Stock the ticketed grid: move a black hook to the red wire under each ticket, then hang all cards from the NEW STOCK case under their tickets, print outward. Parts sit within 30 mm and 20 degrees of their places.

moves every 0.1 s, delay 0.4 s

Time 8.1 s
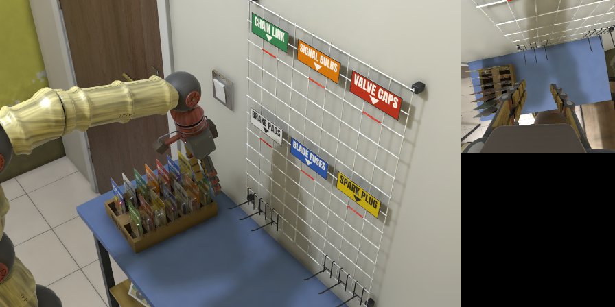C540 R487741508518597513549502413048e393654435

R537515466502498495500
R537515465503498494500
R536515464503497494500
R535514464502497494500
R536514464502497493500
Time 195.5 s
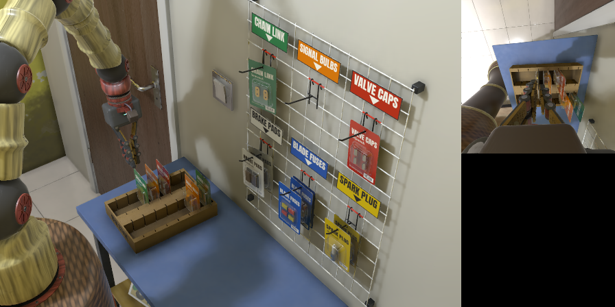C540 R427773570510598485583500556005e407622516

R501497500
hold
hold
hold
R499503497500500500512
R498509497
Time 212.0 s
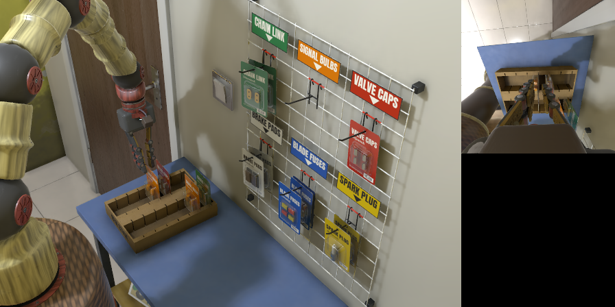C540 R435781575509598485583501556017e412631521

hold
hold
R500498498
hold
hold
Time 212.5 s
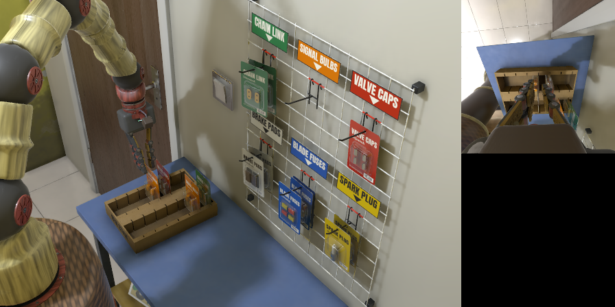C540 R435782576509598485583501556017e412631521

hold
hold
hold
R499497499
R499492499
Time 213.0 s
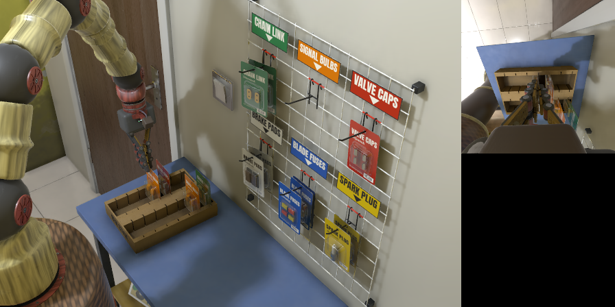C540 R435782575509598485583501556001e413631521

R499486498
R499476498
R499468498
R499463498
R500460498
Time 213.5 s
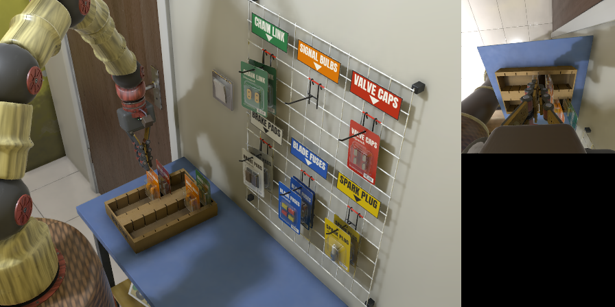C540 R435779576509598485583501556000e412629520

R501453497
R503448495
R508447488
R513451481
R520457474
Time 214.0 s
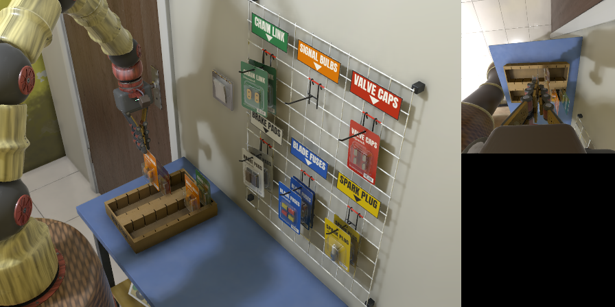C540 R435759575509598486583500556000e410616511

R525463468
R527466465
R528468464
R528469463500499499500
R528469463
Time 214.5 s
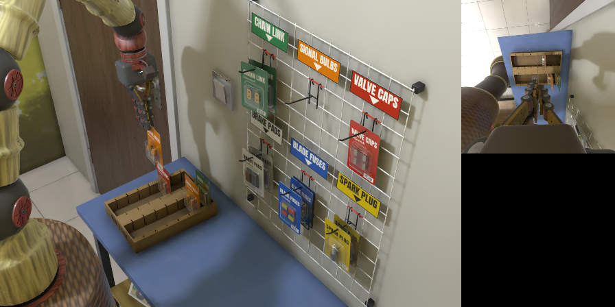C540 R444735565509599486583500556000e411601495

R528468463499499499500
R528468464
R528468464
R528469464499499500500
R528469464
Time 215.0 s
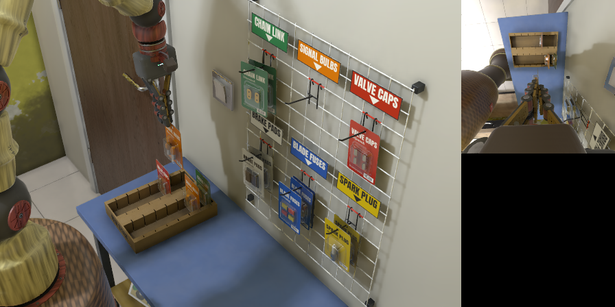C540 R457720547510599487582500557000e413592480

R528468463
R528468463
R529468463499499499500
R529468464
R528469464
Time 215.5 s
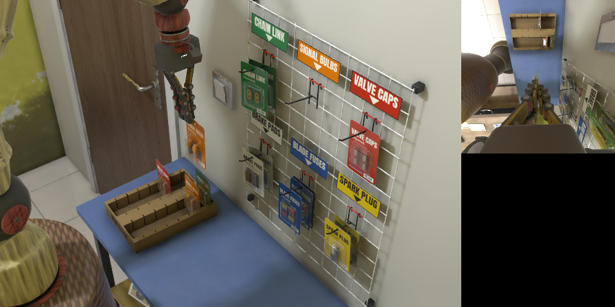C540 R474702526509599486581500558000e412583461

R529469464
R529469463499499500500
R529469464
R529470468
R529475477
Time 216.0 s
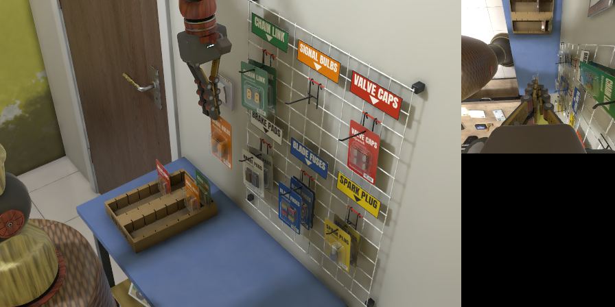C540 R490685507510599487581500559000e410579450

R530481488
R531488500
R530493509500499499500
R522496510
R513497507
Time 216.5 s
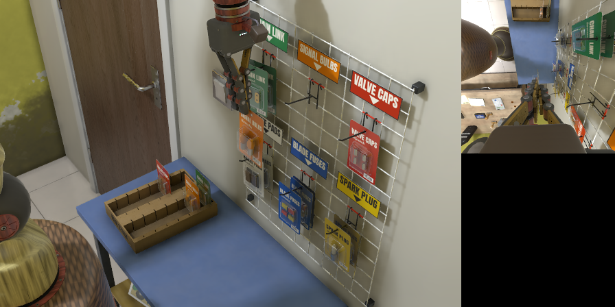C540 R505672494509599486580501560000e413579448

R504497501
hold
hold
hold
hold
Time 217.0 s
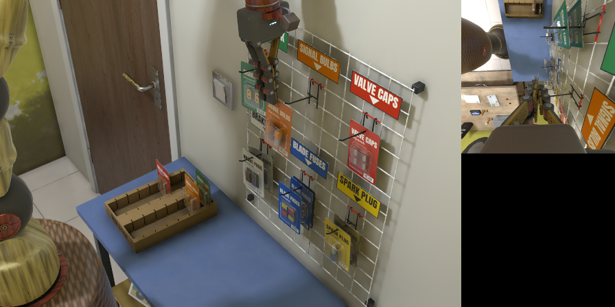C540 R516670499510599486580501560000e421581452

hold
R500499499
hold
R499499498
hold
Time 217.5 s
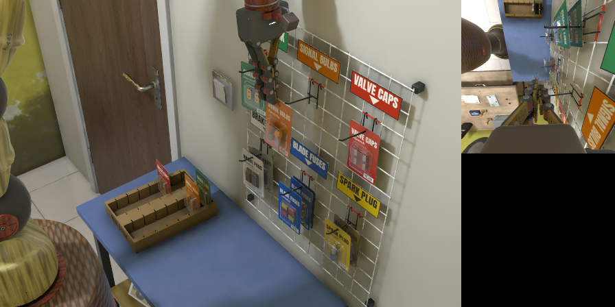C540 R516670498510599486580500561000e421581452

hold
hold
R500498499
R502498500500501500500
R503498501
R504499501
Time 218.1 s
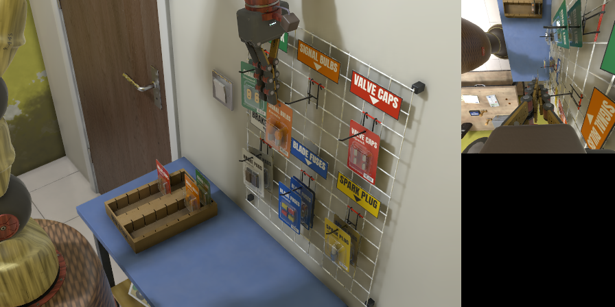C540 R516670498510599486580500561000e421581453

R504499501
R503499501
R503499501
R502500501
R502501501
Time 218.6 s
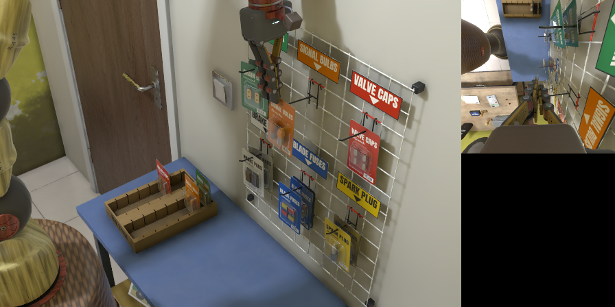C540 R518671500510598486580501560000e423582454

R503501501
R503501501
R503501501
R503500501
R503499501
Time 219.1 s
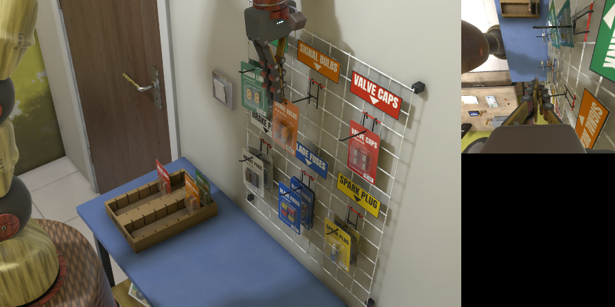C540 R520671501510598486580501560000e425583455

R503499501
R503499501
R504499501501500499500
R504499501502500498500
R503500501502500497500
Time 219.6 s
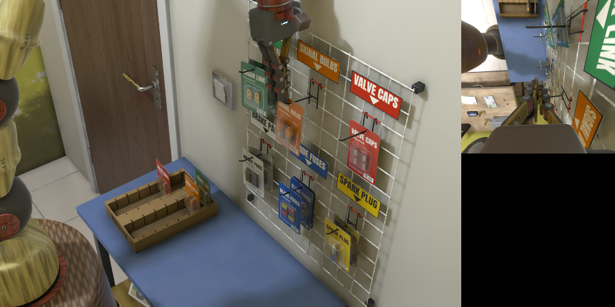C540 R522672503510598486580501560000e427584456

R503499501503500496500
R503499501503500495500
R503499501503500496500
R504499502503500496500
R504500502503500496500
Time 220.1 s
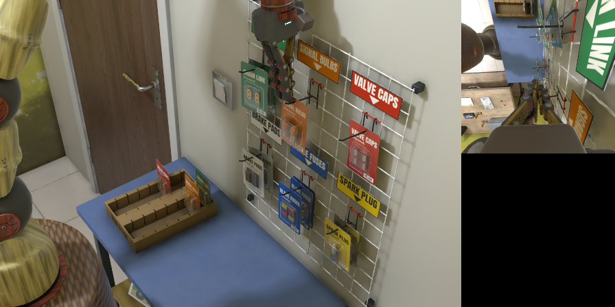C540 R525673505513598488580497560000e427584457

R504500502503500496500
R504499501504500496500
R502498500503500497500
R500498499
hold
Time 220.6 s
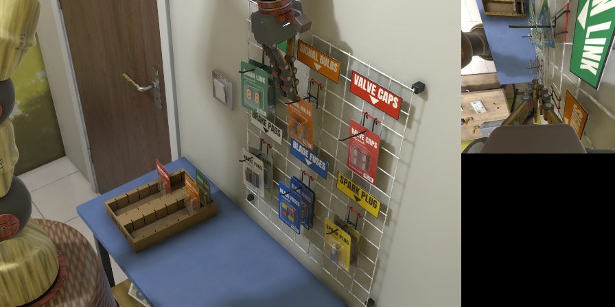C540 R527674506521598493579487559000e425583455

hold
hold
hold
R498498497
hold
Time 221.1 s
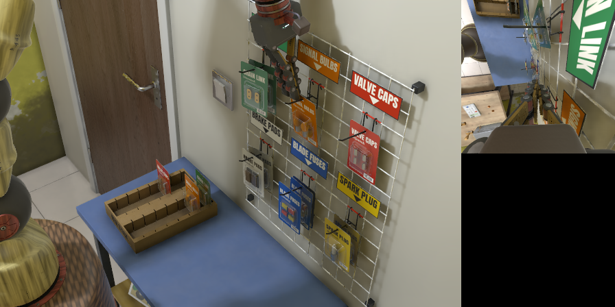C540 R528674507524597496579483559000e424583454

R498498497
hold
hold
R500498498500500500510
hold
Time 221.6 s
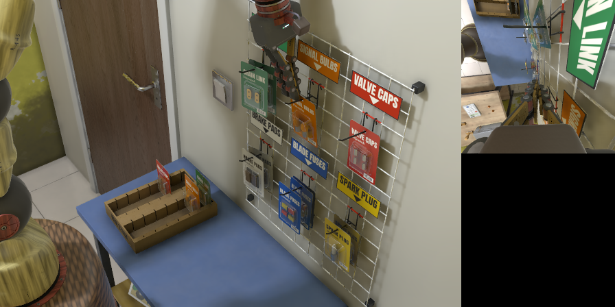C540 R528674507524597496579483559000e424583454

R499497498
R499493498500500500506
R499488498
R498484497
R495483495
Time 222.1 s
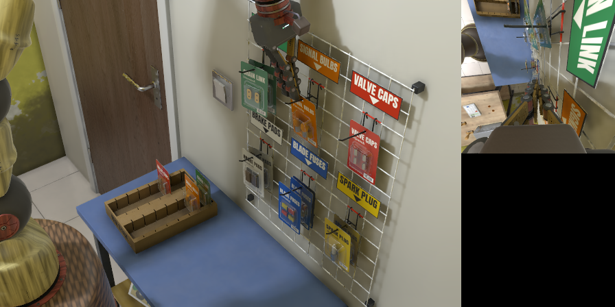C540 R528674507524597496579483559002e424583454

R487489489
R478495483
R468498475
R462499471
R461504477500500500500
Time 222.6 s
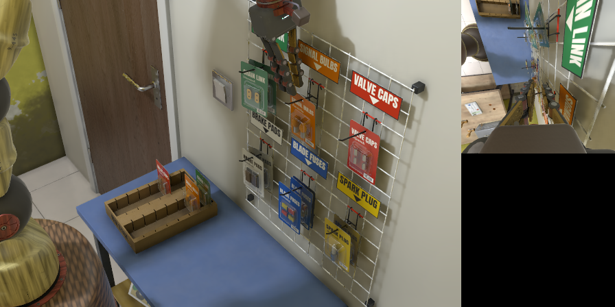C540 R527667506524597496579483559016e420581452

R465511489
R470520505
R474527517499500502500
R475532525
R475533529499501502500
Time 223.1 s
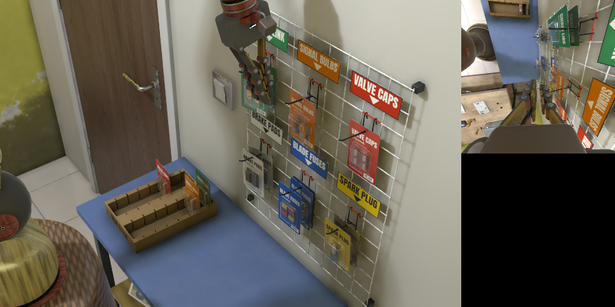C540 R510668495525597497579482559007e406577443

R474533529499501502500
R474534528500500502500
R475534528500500502500
R475533529500501502500
R475534530500501502500
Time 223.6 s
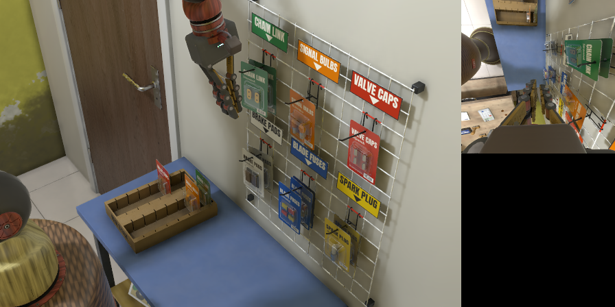C540 R494685507523597494580485559007e406579447

R476534530499500503500
R476534530
R476534529500501502500
R475533529500501502500
R475533529500500503500
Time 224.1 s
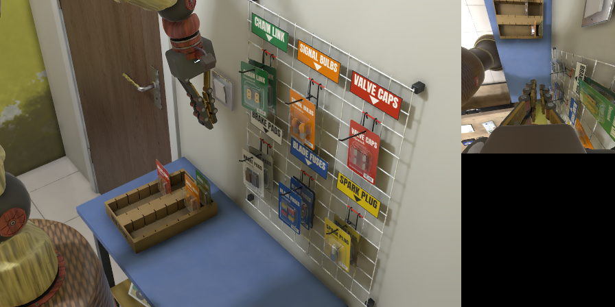C540 R481705523520598492581489558007e412584460

R475534529500500503500
R476534529500501502500
R476534530500501502500
R476534530500500502500
R475533530500500502500
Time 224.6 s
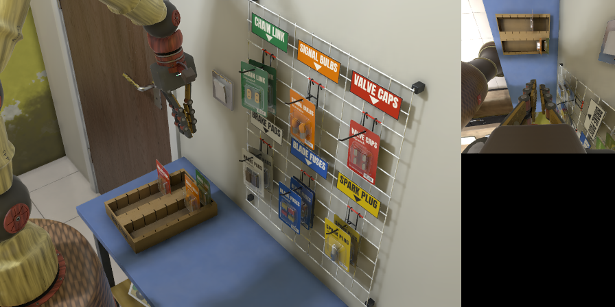C540 R469722539516598489581493558007e415590474

R475533530500501502500
R476533530
R477534530500500501500
R479535530500500502500
R482535530
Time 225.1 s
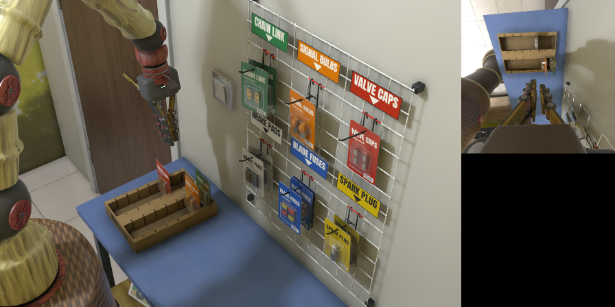C540 R454744558512598486582497557007e416605497

R489533527
R495528523
R499520515
R500511509
R500503503
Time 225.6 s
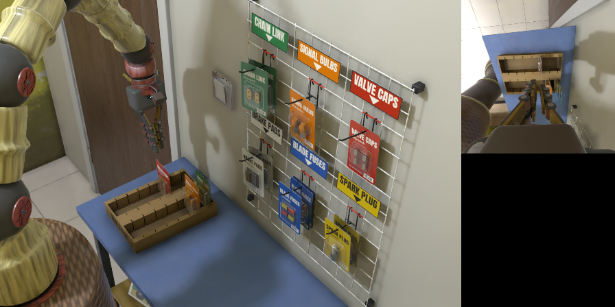C540 R444762573510598484583500556007e415618512

hold
hold
hold
hold
R501498500
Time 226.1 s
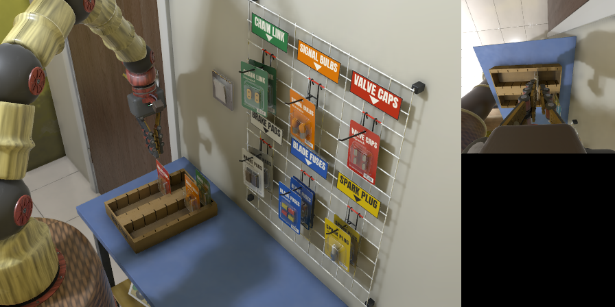C540 R443772581510598485583500556007e415628519

hold
hold
hold
R498501498500500500510
R497505497
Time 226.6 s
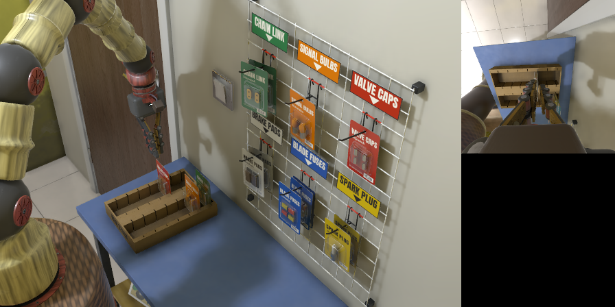C540 R443772581510598486583500556007e415628519

R497508496
R498510496
R499512497
R500512499500500500500
R500510500
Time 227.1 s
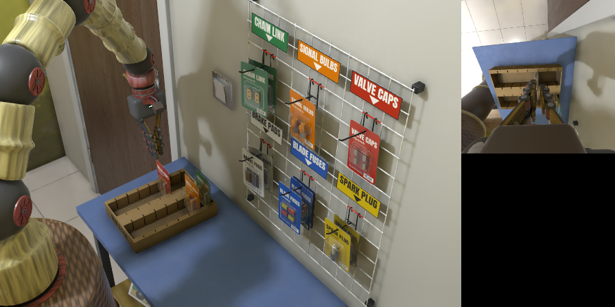C540 R442775580510598485583500556007e415629520

R500507500
hold
hold
R499498498
hold
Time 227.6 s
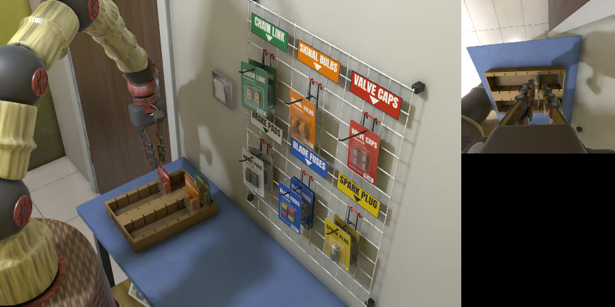C540 R442782580510598485583500556017e416634522

hold
R500498499
R500498499500500500483
hold
hold
hold
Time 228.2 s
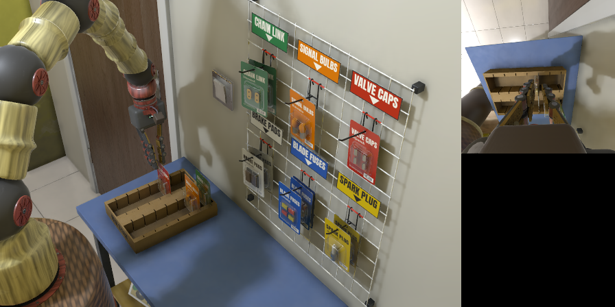C540 R442782580510598485583500556017e416634522

hold
hold
hold
hold
hold
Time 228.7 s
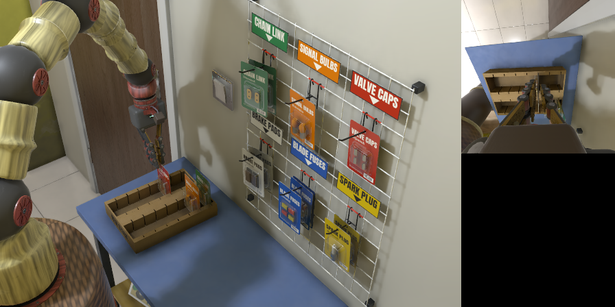C540 R442782580510598485583500556006e416634523

hold
R499495498
R499489498
R499481498
R500472499
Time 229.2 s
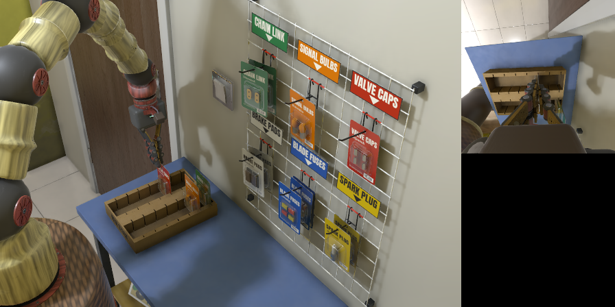C540 R442782580510598485583500556000e416634523

R500465499
R499461499
R499458498
R499451498
R499451498
